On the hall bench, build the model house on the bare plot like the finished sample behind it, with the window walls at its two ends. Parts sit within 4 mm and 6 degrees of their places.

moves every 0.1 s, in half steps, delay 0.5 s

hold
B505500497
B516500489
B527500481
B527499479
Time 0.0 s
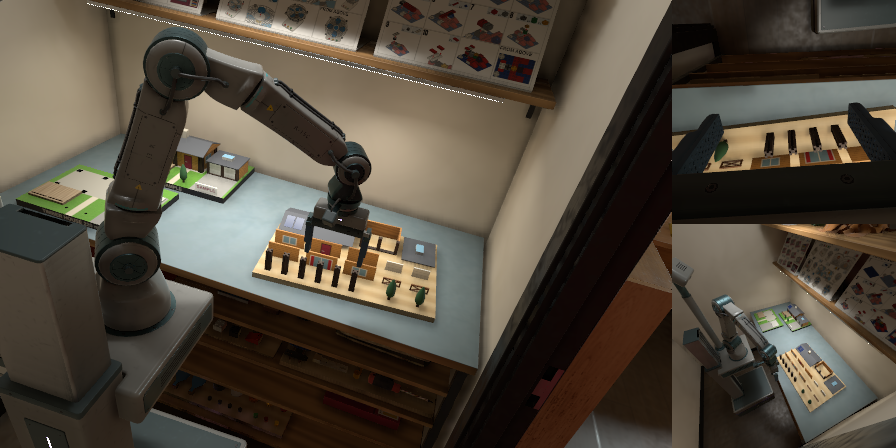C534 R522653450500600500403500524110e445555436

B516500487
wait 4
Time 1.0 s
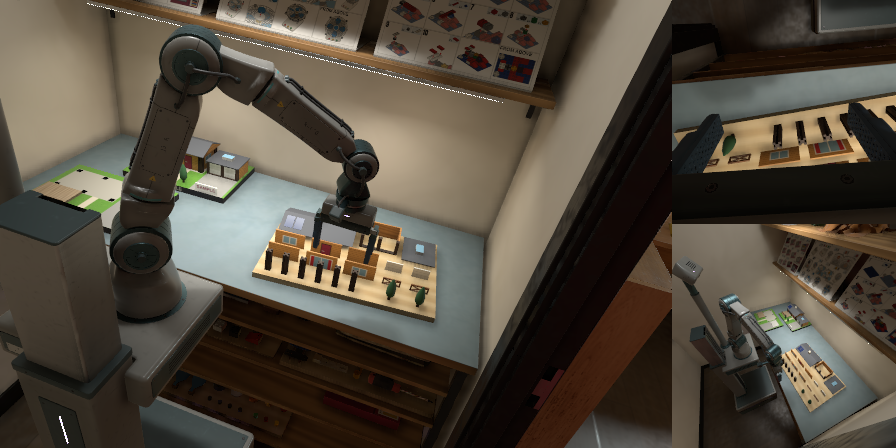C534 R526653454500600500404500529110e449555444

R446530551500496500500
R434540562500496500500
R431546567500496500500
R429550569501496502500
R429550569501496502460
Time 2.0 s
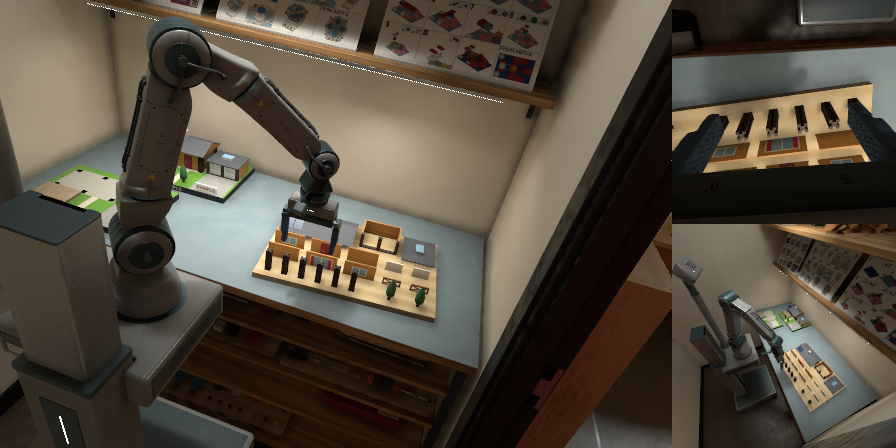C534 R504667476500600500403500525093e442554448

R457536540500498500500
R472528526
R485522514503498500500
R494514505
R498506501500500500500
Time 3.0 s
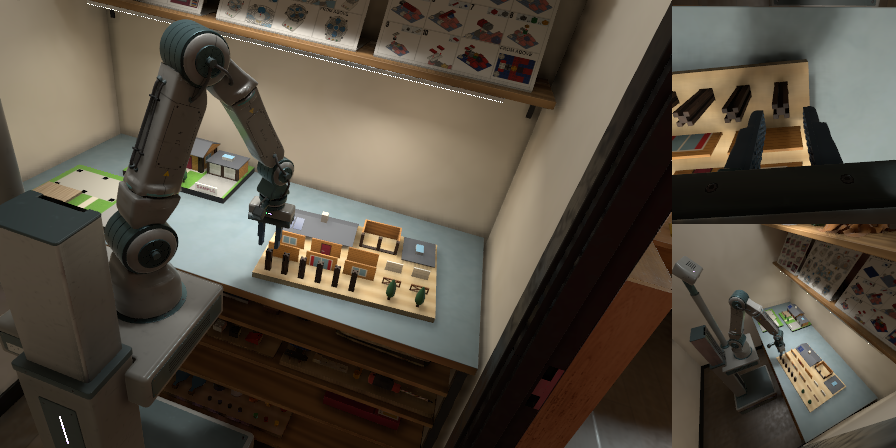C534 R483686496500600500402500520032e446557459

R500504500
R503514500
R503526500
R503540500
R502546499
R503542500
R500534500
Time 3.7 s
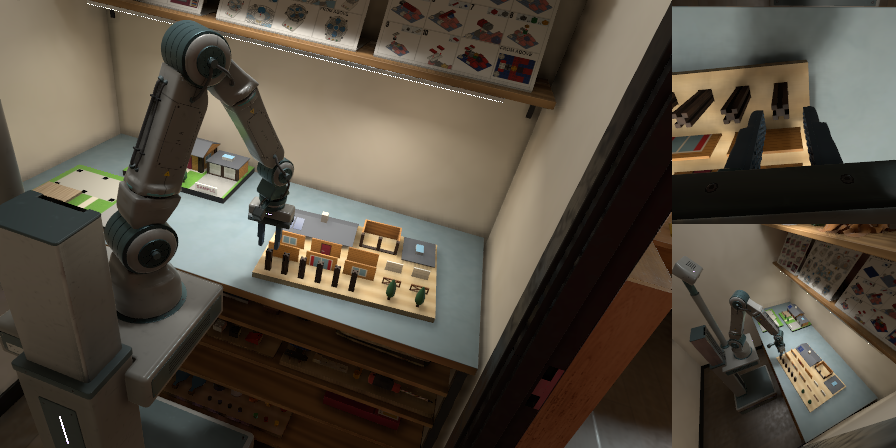C534 R483687496500600500402500520032e447558460

R500524500
R500514500
R500506500
hold
R500502500
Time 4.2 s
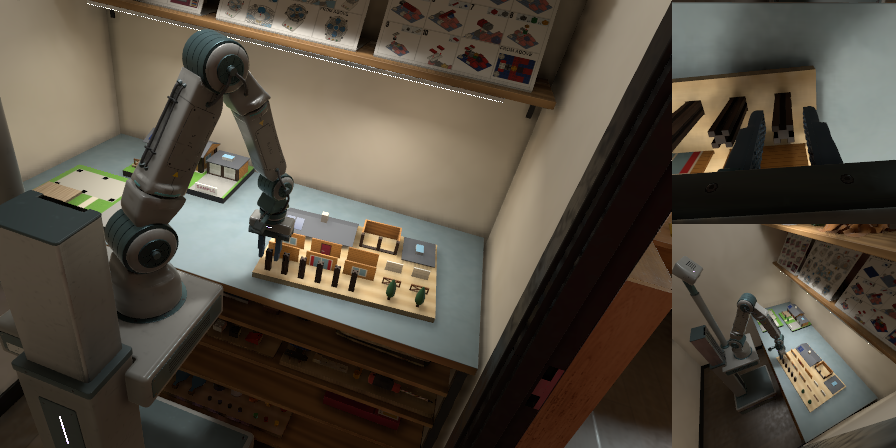C534 R483698496500600500402500520032e455562467

R500500500500500500467
R500500500
hold
hold
hold
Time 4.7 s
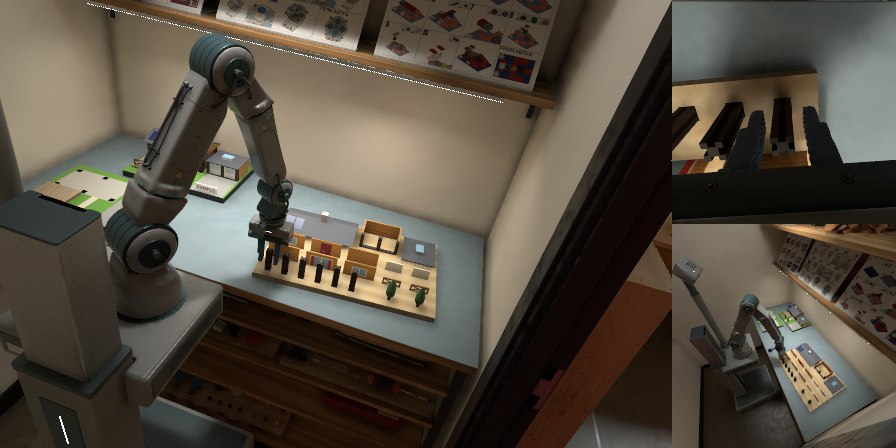C534 R483700496500600500402500520032e456563469

hold
R500490500
R500480500
R496470501
R489466506
R466464521
R442466536498502501500
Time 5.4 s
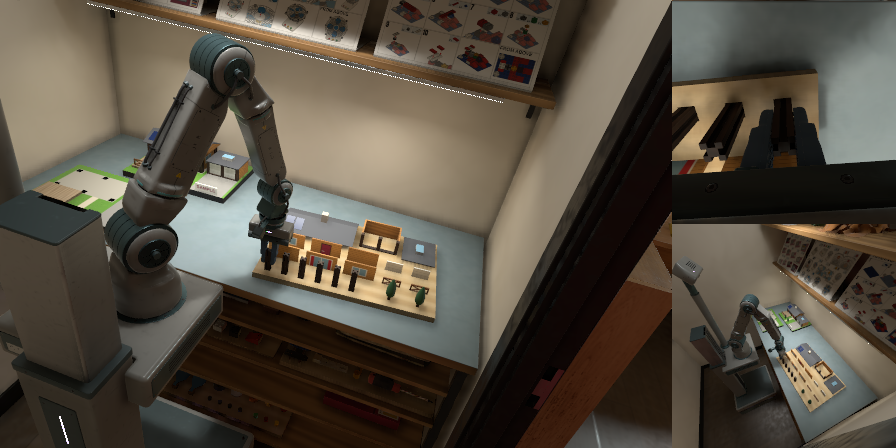C534 R483699496500600500402500520015e456563468

R423472548
R414478552
R410482553500500503500
R408486554500502503500
R409490556
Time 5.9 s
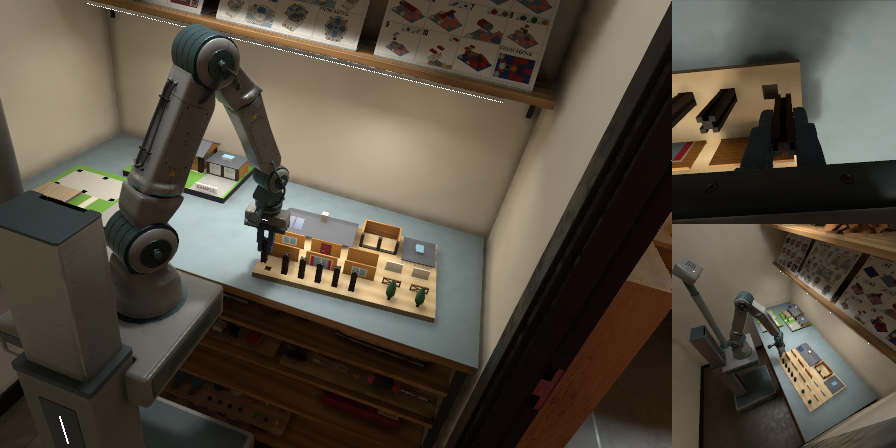C534 R477690500500600500402500520015e447558464

R409490556500502503500
R409492556
R410494553
R410494553501502502500
R409494556
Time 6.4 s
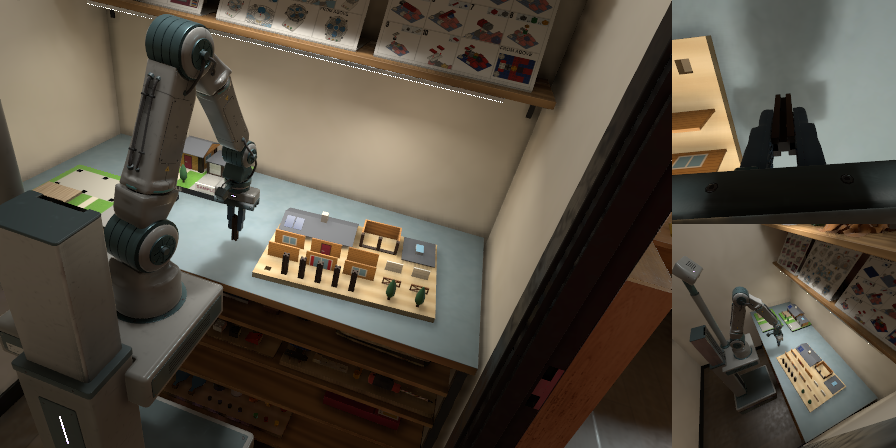C534 R453686515499600499402500521015e436557467

R409496556500502503500
R408496554e482516539
R410496553
R411498555500500503500
R408498554500502503500
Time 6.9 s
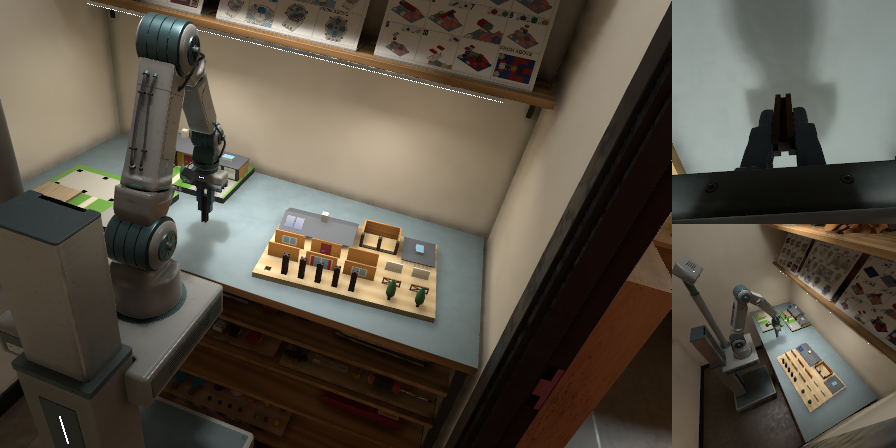C534 R429684530498600499403499523015e429559474

R409498556
R411498555
R411498555501502502500
R410500553500502503500
R410500553
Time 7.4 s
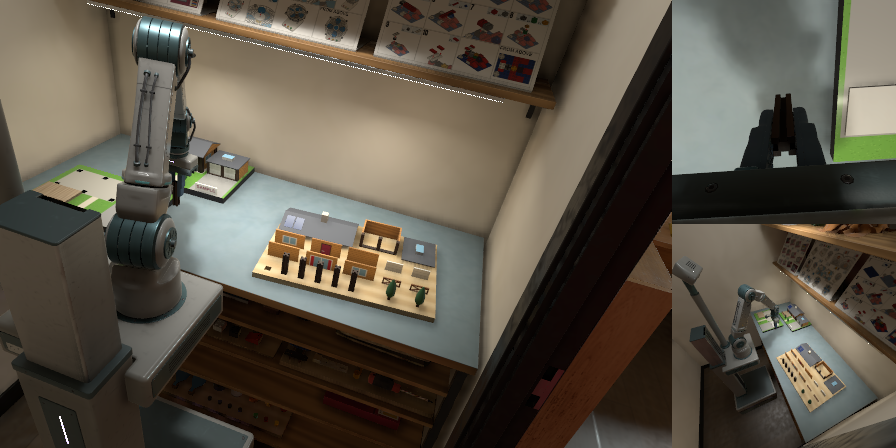C534 R404683545497600498403497525015e422564485

R411500555
R409500556501502502500
R408502554
R410504553500502503500
R411504555
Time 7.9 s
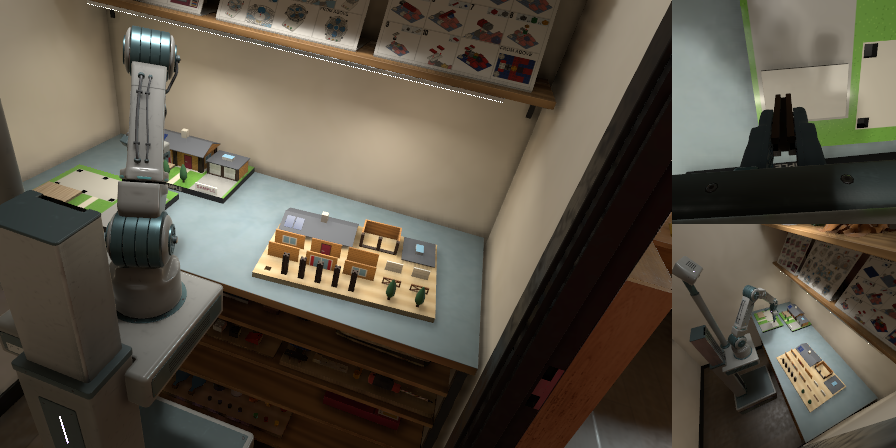C534 R380683559496600498403496526015e412573497

R413506554
R417508550501502502500
R425512544
R444514535
R461516525
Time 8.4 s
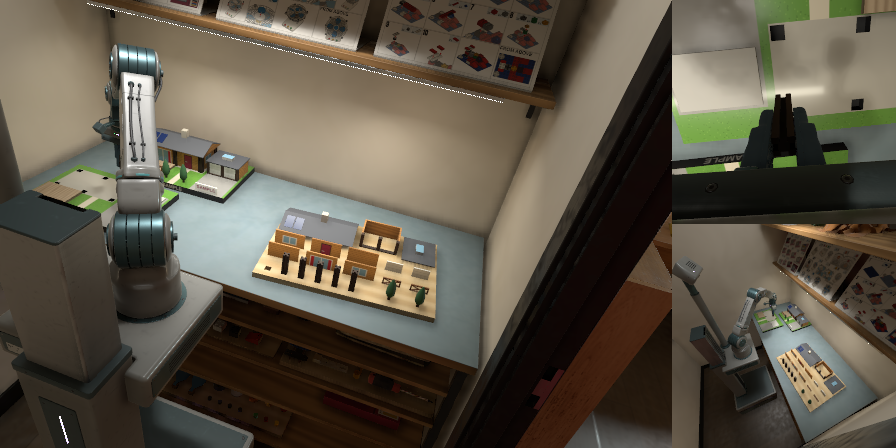C534 R355683574495600497404496527015e398587508

R478518514
R491518504
R498514501
hold
R503502500
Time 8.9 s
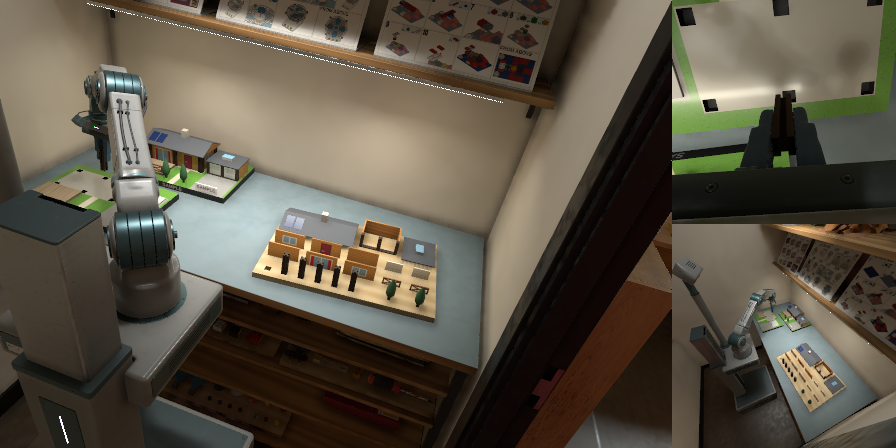C534 R338686585494600498404495528015e387605515

hold
hold
hold
R500502500
R504504502497500500500
